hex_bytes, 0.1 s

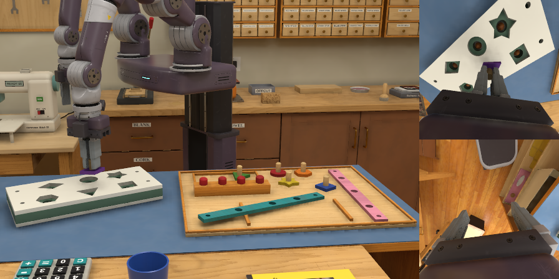R -461 334 1633, 0 100 0, 60 0 -80, 94. L -298 396 1188, 1 100 0, 94 -1 -33, 13. Base. Camera 501, 0 27 96, 100 0 0

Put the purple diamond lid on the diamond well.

8008008008008008000007A16EC8128008087F3FFF800800800
